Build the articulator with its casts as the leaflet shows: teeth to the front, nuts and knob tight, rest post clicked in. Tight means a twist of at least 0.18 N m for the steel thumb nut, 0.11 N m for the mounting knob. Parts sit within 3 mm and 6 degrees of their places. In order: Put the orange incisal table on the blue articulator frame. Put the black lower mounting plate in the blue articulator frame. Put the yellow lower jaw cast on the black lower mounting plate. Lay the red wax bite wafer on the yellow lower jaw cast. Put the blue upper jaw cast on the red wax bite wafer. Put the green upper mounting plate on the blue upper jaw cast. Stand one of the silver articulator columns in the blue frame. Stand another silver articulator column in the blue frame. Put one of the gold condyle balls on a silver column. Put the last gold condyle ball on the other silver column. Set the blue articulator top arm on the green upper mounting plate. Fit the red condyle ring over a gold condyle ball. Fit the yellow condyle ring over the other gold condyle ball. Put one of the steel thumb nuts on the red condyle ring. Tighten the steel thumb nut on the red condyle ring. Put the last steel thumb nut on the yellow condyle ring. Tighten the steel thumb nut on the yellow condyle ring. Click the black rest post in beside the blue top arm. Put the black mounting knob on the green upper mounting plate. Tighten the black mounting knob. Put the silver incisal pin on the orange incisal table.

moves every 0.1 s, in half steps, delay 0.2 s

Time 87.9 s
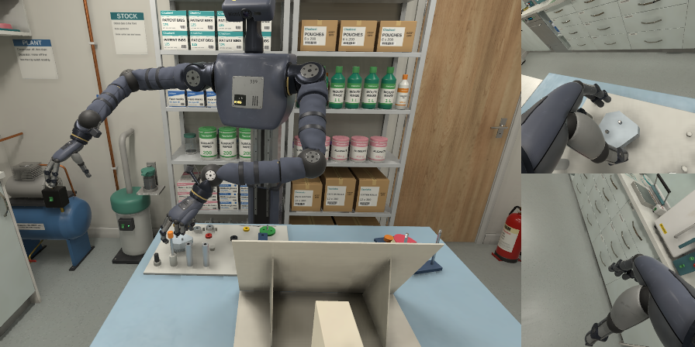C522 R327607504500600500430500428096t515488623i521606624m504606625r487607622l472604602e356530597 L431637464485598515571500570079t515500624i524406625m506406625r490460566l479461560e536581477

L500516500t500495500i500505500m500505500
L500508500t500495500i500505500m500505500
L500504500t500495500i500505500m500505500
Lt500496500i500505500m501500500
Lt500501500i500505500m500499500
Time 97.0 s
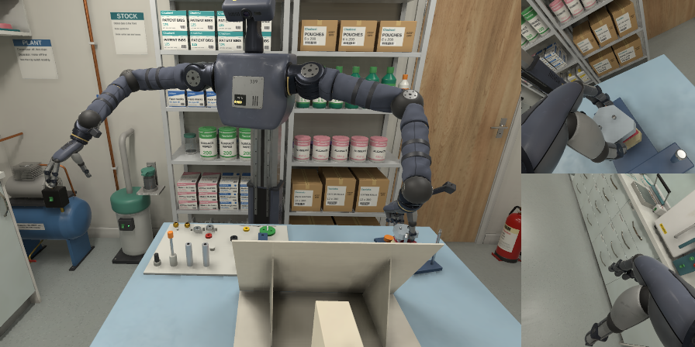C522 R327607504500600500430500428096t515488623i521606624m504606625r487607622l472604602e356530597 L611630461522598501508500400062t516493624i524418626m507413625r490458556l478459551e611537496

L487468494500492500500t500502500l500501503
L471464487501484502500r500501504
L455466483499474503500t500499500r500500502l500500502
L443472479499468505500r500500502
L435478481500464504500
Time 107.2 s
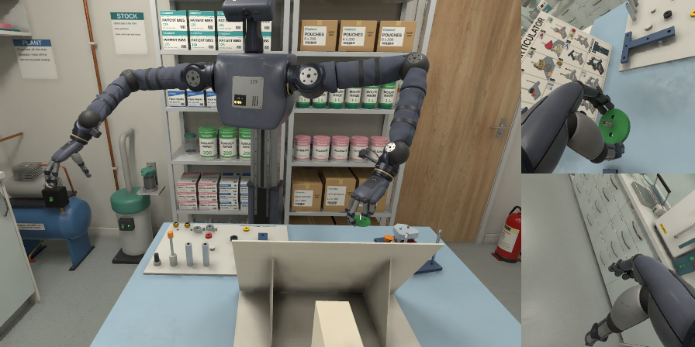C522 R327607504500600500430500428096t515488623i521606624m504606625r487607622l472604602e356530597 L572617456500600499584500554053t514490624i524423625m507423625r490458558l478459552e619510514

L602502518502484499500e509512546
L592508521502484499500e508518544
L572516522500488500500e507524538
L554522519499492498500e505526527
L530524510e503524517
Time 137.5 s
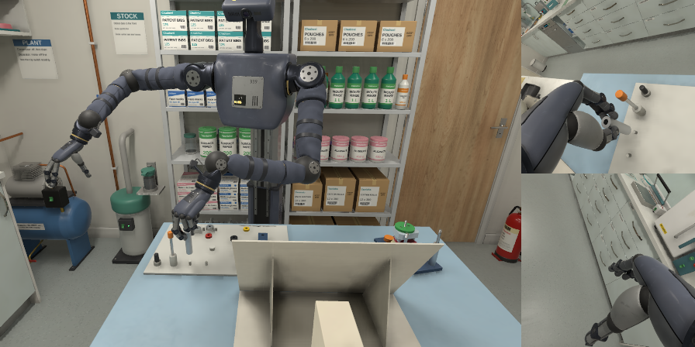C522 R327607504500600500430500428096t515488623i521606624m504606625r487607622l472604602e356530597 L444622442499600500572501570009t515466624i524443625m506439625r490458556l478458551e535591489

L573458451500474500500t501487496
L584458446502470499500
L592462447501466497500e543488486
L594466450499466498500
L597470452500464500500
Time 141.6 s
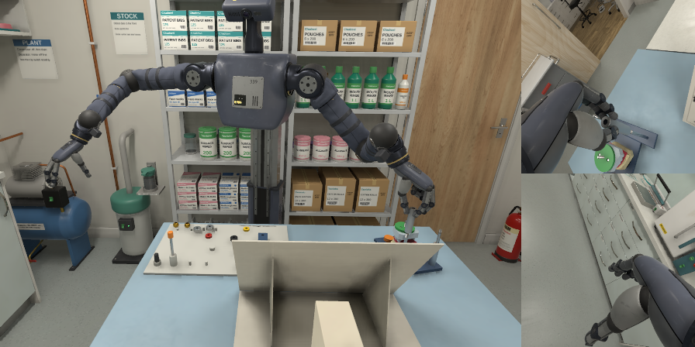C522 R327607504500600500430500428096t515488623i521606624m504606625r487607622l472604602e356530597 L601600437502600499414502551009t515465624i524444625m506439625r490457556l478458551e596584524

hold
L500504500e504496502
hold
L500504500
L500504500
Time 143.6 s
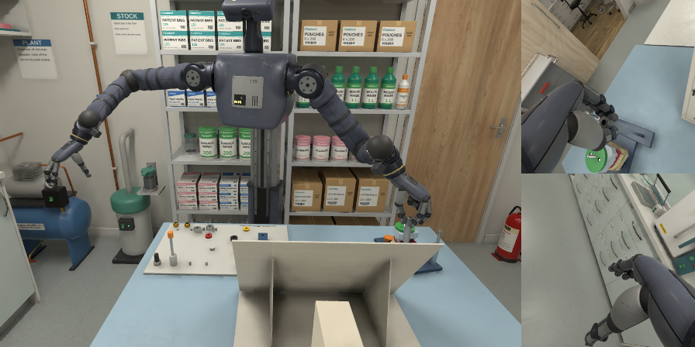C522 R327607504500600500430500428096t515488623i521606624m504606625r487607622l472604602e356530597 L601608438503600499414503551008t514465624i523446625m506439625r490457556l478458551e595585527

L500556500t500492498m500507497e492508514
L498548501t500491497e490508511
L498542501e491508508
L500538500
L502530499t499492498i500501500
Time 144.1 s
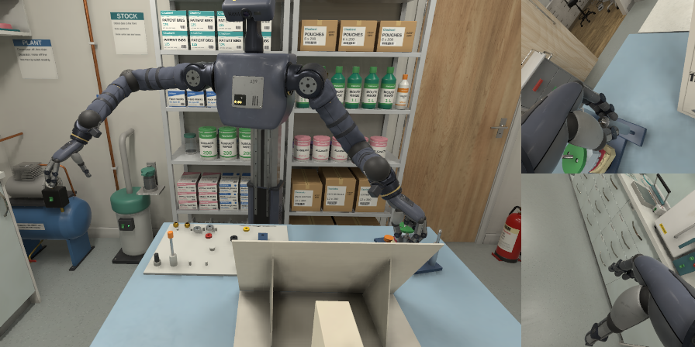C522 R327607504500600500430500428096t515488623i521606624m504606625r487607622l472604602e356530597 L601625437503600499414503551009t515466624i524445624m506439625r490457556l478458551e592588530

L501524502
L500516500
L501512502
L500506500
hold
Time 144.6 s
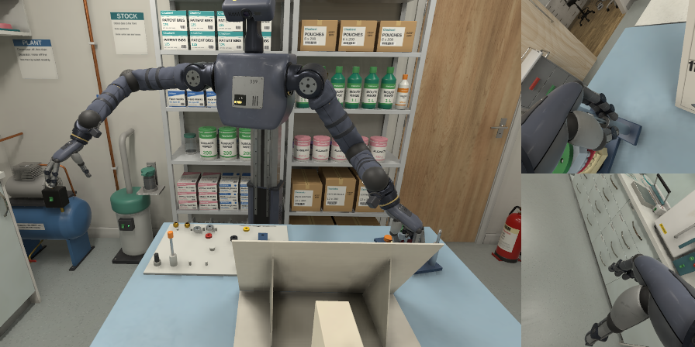C522 R327607504500600500430500428096t515488623i521606624m504606625r487607622l472604602e356530597 L601632437503600499414503551009t515466624i524445625m506439625r490457556l478458551e590590531

hold
hold
Lt500496499m500504499
L500496500t500499500i500499500m500501500
Lt500501500i500498500m500499500
L500492500t500503500i500497500m500497500
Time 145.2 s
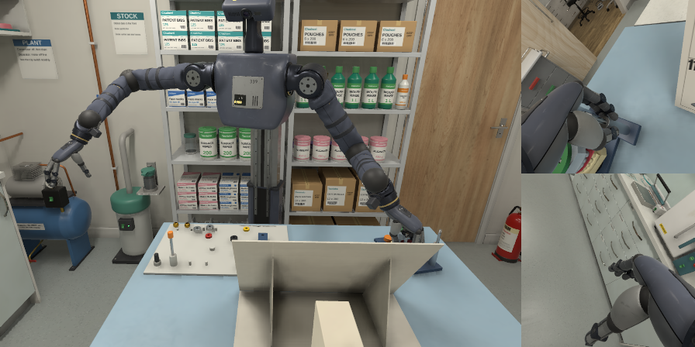C522 R327607504500600500430500428096t515488623i521606624m504606625r487607622l472604602e356530597 L601633437503600499414503551009t515466625i524445625m506439625r490457556l478458551e590590531

L500478500t500504500i500496500m500496500
L500462500t500508500i500490501m500492500r500501502l500501501
L498442501t500514500i500483501m500486500r501503503l501502505
L488424500500502500500i500486500m500491500r500502506l500501503
L456426496500512500500r500501504l501502503e515486482
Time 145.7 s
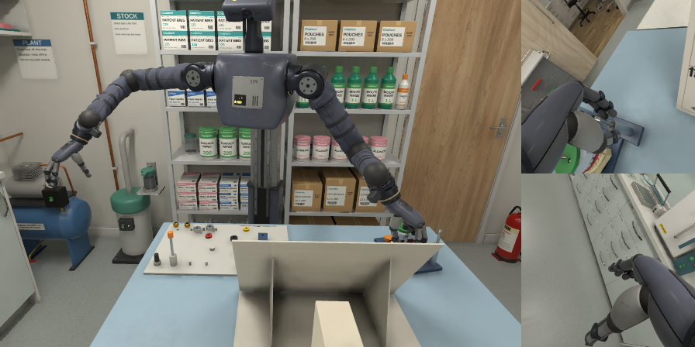C522 R327607504500600500430500428096t515488623i521606624m504606625r487607622l472604602e356530597 L601627437503600499414503551025t515473625i524436625m506431625r490458557l478459552e590589531

L423442493500522500500t500502500l501502503
L400460493500526500500r500500502
L391474494501528502500r500500502
L387486496501530502500r500500502l500500502
L387492499501532502500r500500502e484508474
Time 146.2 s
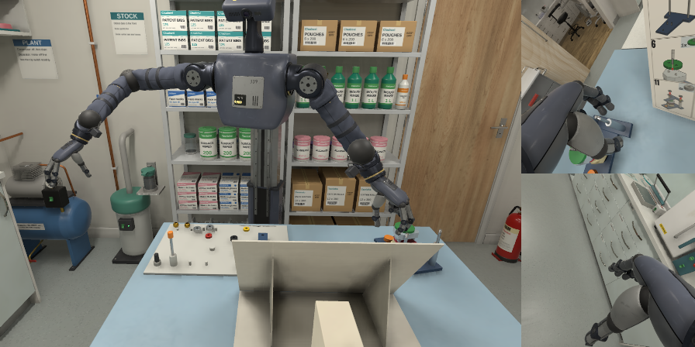C522 R327607504500600500430500428096t515488623i521606624m504606625r487607622l472604602e356530597 L586612437503600498422503562043t515483625i524424625m506424625r490460562l479462557e592587526

L387496503501532502500r500500502e482508474
L388498508501532502500l500499501e476512475
L387502510501532502500r500500501e469514477
L388504512500532500500
L387506515500532500500
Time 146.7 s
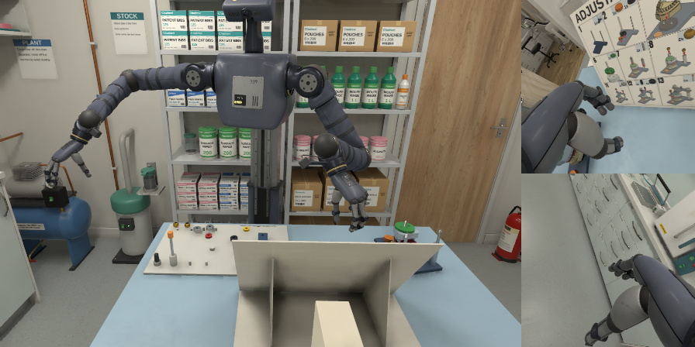C522 R327607504500600500430500428096t515488623i521606624m504606625r487607622l472604602e356530597 L556610437502600498442503582043t515483625i524424625m506424625r490460565l479462559e586590519

L388506519501534502500
L390508523501534502500
L391510524501532502500
L391512529501532502500e458514485
L393512532501532502500e461512486
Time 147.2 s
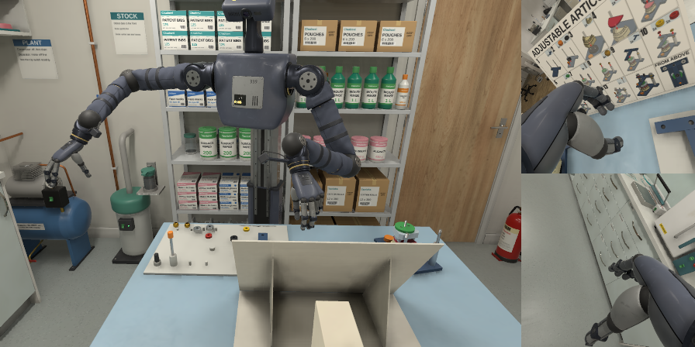C522 R327607504500600500430500428096t515488623i521606624m504606625r487607622l472604602e356530597 L523611443502600498472502596043t515483625i524424625m506424625r490460566l478461560e576595514

L395514536501534502500
L395516538501534502500
L397516542501532502500
L399518545500532500500
L399518550500532500500e456510496
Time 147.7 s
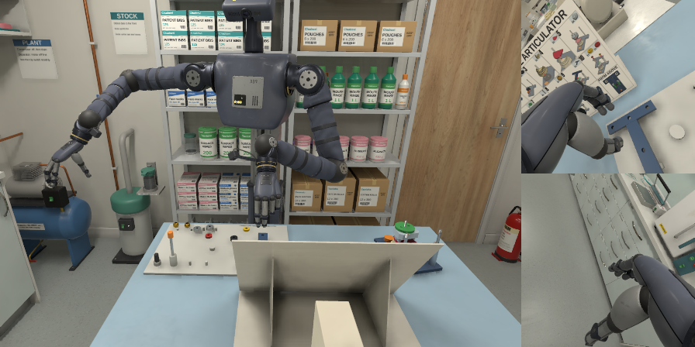C522 R327607504500600500430500428096t515488623i521606624m504606625r487607622l472604602e356530597 L495615452501600499502501600043t515483625i524424625m506424625r490460566l478461560e563598511

L400520551501532502500
L404522554501532502500
L405522555501532502500
L407522559501532502500
L409524562501532502500e455504504
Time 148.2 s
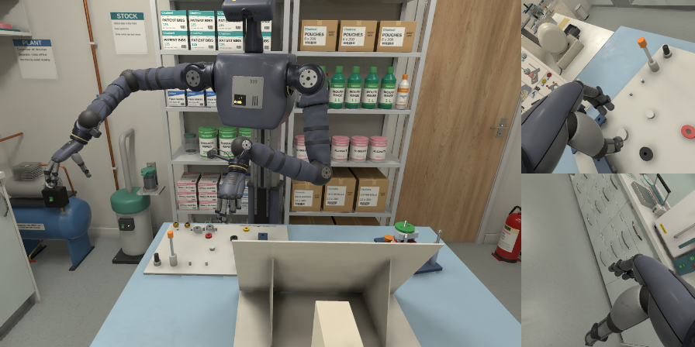C522 R327607504500600500430500428096t515488623i521606624m504606625r487607622l472604602e356530597 L468621466501600499531501595043t515483625i524424625m506424625r490460566l478461560e550601511

L413528565500530500500e457502503
L416530565500530500500
L417534567501530502500
L419538568501530502500
L430540561501526502500
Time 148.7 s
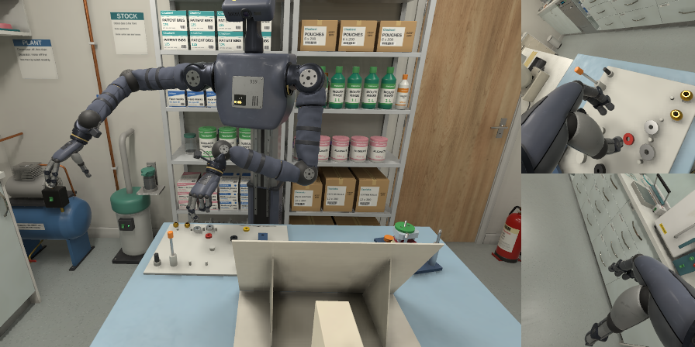C522 R327607504500600500430500428096t515488623i521606624m504606625r487607622l472604602e356530597 L445628483501600499557500582043t515483625i524424625m506424625r490460566l478461560e537602512

L444542550501520502500
L464538533501512502500
L483528518501506502500
L497516507
L501506502500502500500
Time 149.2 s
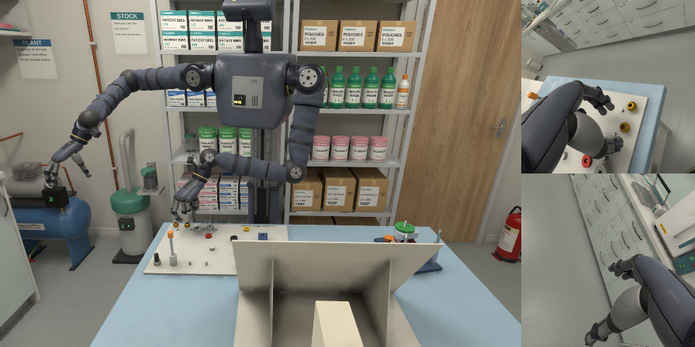C522 R327607504500600500430500428096t515488623i521606624m504606625r487607622l472604602e356530597 L430638496500600500571500570043t515483625i524424625m506424625r490460566l478461560e527602516

hold
hold
L502510499t500495499i500504500m500504500
L502522499t500494499m500505500
L502528499500498500500t500495500i500504500m500505500e505500497
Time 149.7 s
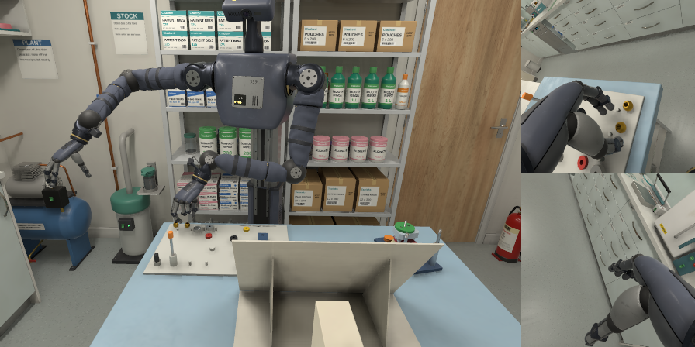C522 R327607504500600500430500428096t515488623i521606624m504606625r487607622l472604602e356530597 L429640497500600500572500569043t515483625i524424625m506424625r490460566l478461560e527602517

L502526499t500497500i500504500m500505500
L502522499t500497500i500504500m500505500
L501516502t500496500i500504500m500505500
L500510500i500504500m500505500
L500506500t500496500i500504500m500505500
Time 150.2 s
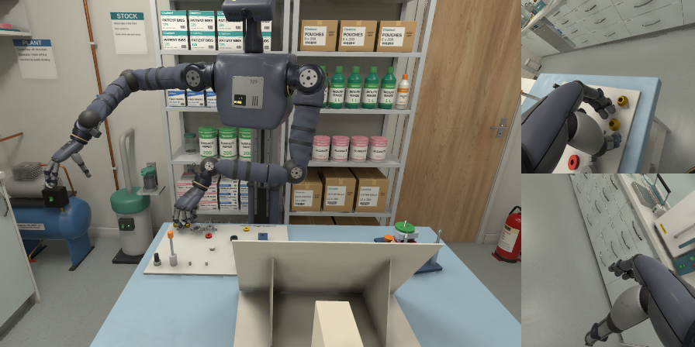C522 R327607504500600500430500428096t515488623i521606624m504606625r487607622l472604602e356530597 L430646496500600500571500570029t515476624i524431625m506432625r490460566l478461560e528602517

Lt500496500i500504500m500505500
Lt500496500i500504500m500505500
Lt500496500i500504500m500505500
Lt500501500i500504500m500501500
Li500505500m500500499
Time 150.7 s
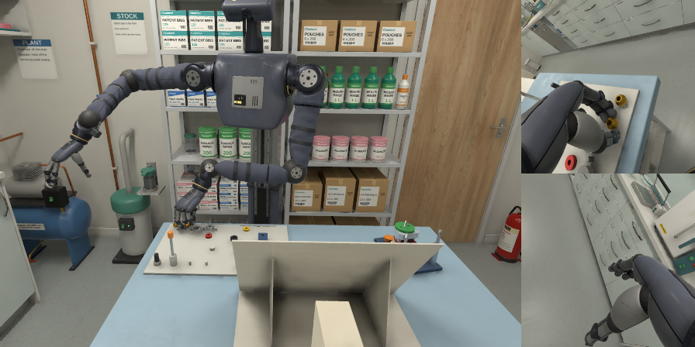C522 R327607504500600500430500428096t515488623i521606624m504606625r487607622l472604602e356530597 L430647496500600500571500570017t515471624i524437625m506439626r490460566l478461560e528603517

Li500505500
L502496499t500494499i499500500m500503499
L502490499t501488498i499501499m500505499r500500498l501500498
L500482500t501490498r500500497
L500476500t501491497i499504498m499505498r500500497l501500497
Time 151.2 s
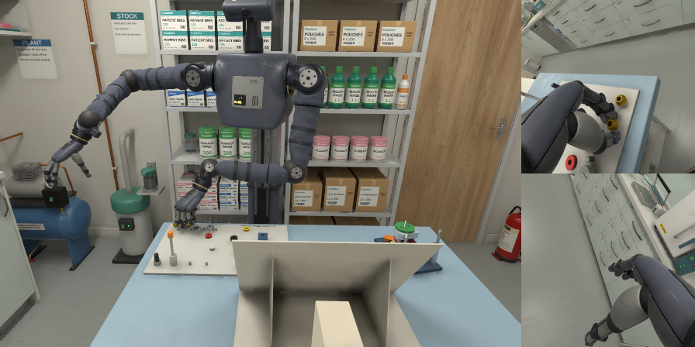C522 R327607504500600500430500428096t515488623i521606624m504606625r487607622l472604602e356530597 L430647496500600500571500570015t515471625i524441626m506441625r490460566l478461560e528603517

L500472500i499505498m499506497r500500497
L500472500t500491498r500500497l501500497
L500476500m500505498r500500497
L500482500r500500497l500500498
Li499504499r500499497l500500498
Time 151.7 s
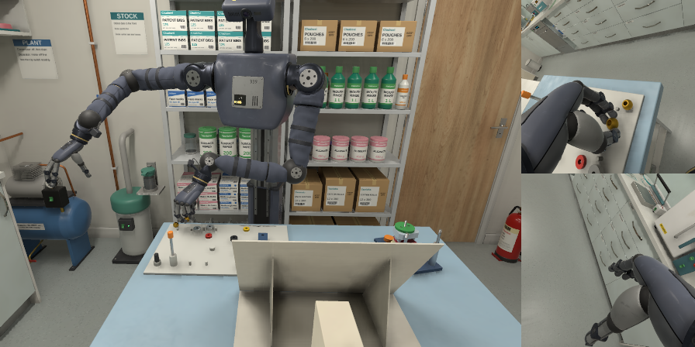C522 R327607504500600500430500428096t515488623i521606624m504606625r487607622l472604602e356530597 L430641496500600500571500570014t516470624i524440625m506442625r490460561l479461556e528602516

hold
Lr500499498l500499498
hold
L502496499
L509486495r499499499l500499499
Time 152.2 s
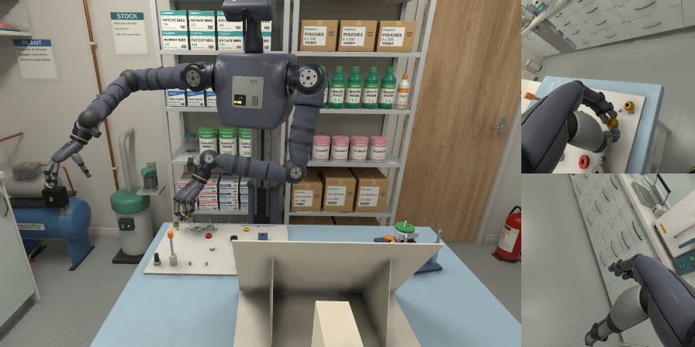C522 R327607504500600500430500428096t515488623i521606624m504606625r487607622l472604602e356530597 L430639496500600500571500570014t516469625i523440625m506442625r490459557l479460552e527602516

L518474487
L534466472500498500500
L551464457500496500500t499491497r500498499l500499500
L569464444500494500500e553494468
L579466438500492500500e563492464
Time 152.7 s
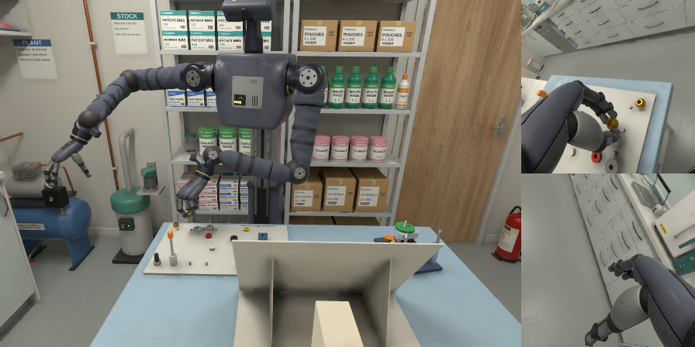C522 R327607504500600500430500428096t515488623i521606624m504606625r487607622l472604602e356530597 L435633492500600499571500571014t516469625i523440625m506442625r490458556l478459551e530602514

L584468435500492500500
L588472437502494499500t500489497i500505498m500506497
L589474439502494499500t500491498i500504499m500505498
L590476440499492498500
L591476442499492498500
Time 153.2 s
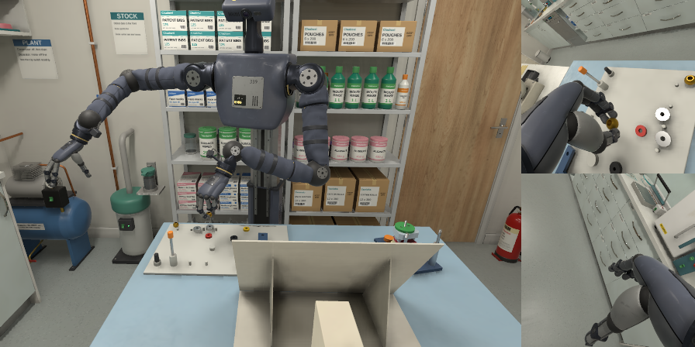C522 R327607504500600500430500428096t515488623i521606624m504606625r487607622l472604602e356530597 L456625476500600500566500575013t515469624i524441625m506442625r490457556l478458551e547600506

L593478446500492500500
L596478446500492500500e583466487
L597480448499494498500e584460489
L599480451499492498500e583456494
L599482454500492500500
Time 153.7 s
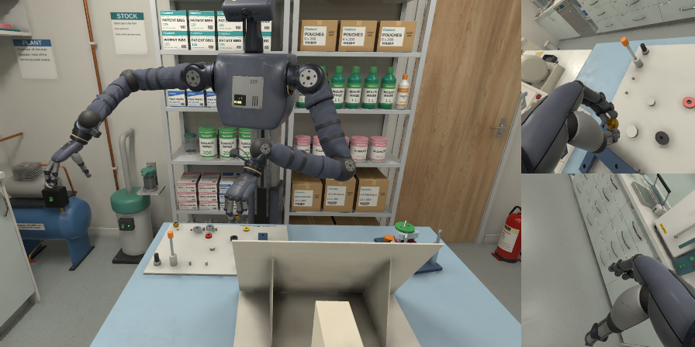C522 R327607504500600500430500428096t515488623i521606624m504606625r487607622l472604602e356530597 L481619460500600499561500580013t515470624i524441625m506441625r490457556l478458551e568594503

L601482458502492499500
L602482459501492497500
L604484463499492498500
L604484467500492500500
L606484471500492500500
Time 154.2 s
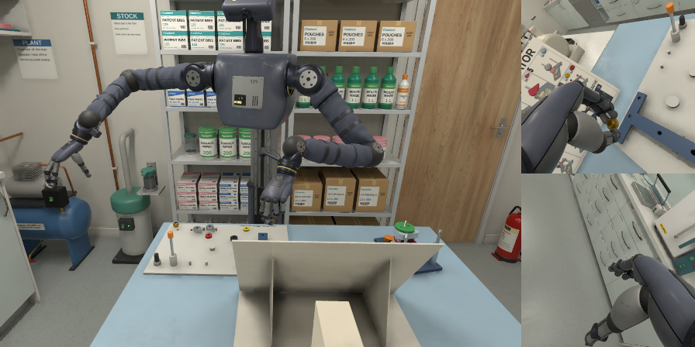C522 R327607504500600500430500428096t515488623i521606624m504606625r487607622l472604602e356530597 L507614448501600499555500584013t515470624i524441625m506441625r490457556l478458551e590581503

L607486472499492498500
L608488474499492498500
L606488478500492500500
L585490486500492500500
L565492491e529398498
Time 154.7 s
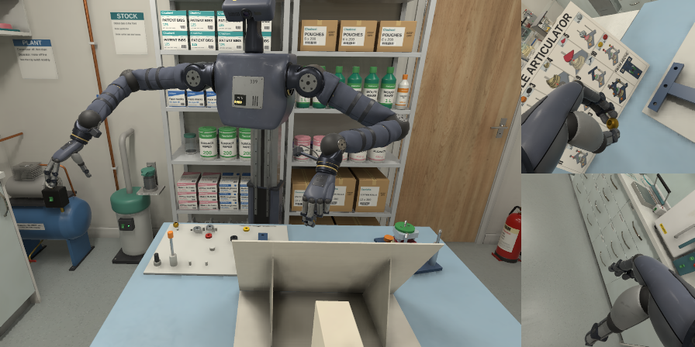C522 R327607504500600500430500428096t515488623i521606624m504606625r487607622l472604602e356530597 L536610441502600499549500587013t515470624i524441625m506441625r490457556l478458551e610559509

L552494494501496497500e520410495
L550494493502496499500e512456512
L568494492500494500500e513520555
L596492493500492500500
L616492498499492498500
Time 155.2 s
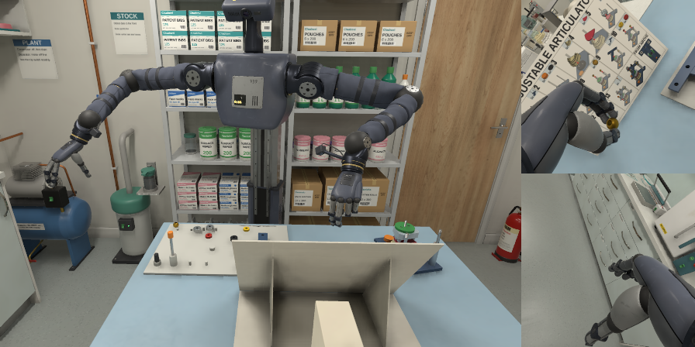C522 R327607504500600500430500428096t515488623i521606624m504606625r487607622l472604602e356530597 L551608438502600500545499589013t515470624i524441625m506441625r490457556l478458551e619536511

L617490499499492498500t501489497i499505498m499507497
L613492501501492497500t501488497e493544565
L610494503501492497500t501487497
L609496506499492498500e487542548
L609498511499492498500t501489497e486536539
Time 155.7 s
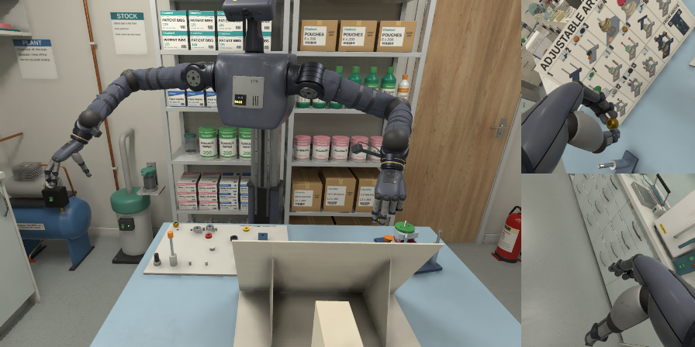C522 R327607504500600500430500428096t515488623i521606624m504606625r487607622l472604602e356530597 L582606437502600499538500593013t515469624i524441625m506442625r490457556l478458551e620548531

L610502515500492500500t500491498i499504499m500505498
L610504515502492499500t500492498
L606508517501494497500t500491498
L599512520499494498500
L581518518500494500500
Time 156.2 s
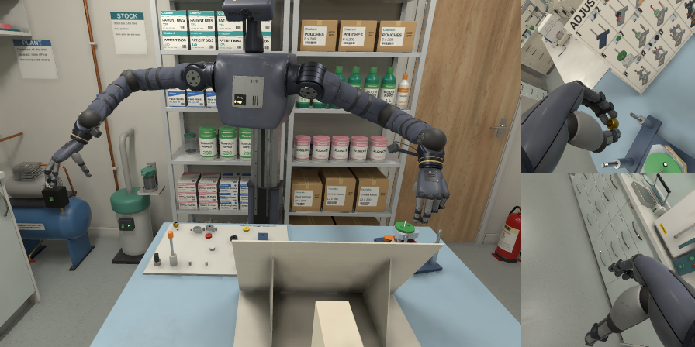C522 R327607504500600500430500428096t515488623i521606624m504606625r487607622l472604602e356530597 L611606440503600500531500595013t515470625i524440625m506442625r490457556l478458551e617555541

L563522515502494499500
L541524510
L519524505
L504518500499500498500
L500510500
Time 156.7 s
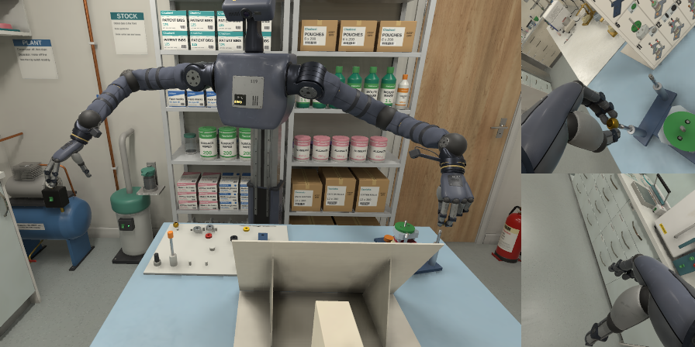C522 R327607504500600500430500428096t515488623i521606624m504606625r487607622l472604602e356530597 L629612444503600500527499596013t515470625i524440625m506442625r490457556l478458551e616557543

hold
hold
hold
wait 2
L499500498499500498500
L495502496498500497500t499491498
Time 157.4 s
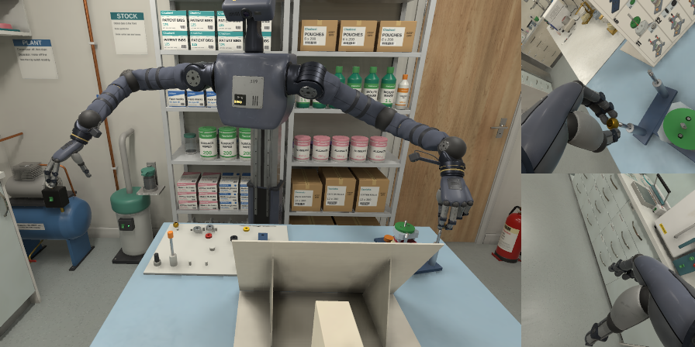C522 R327607504500600500430500428096t515488623i521606624m504606625r487607622l472604602e356530597 L629614444504600499527499596013t515470625i524440625m506442625r490457556l478458551e616558542

hold
L499502498
L500502500
L500502500
L500504500e503494501
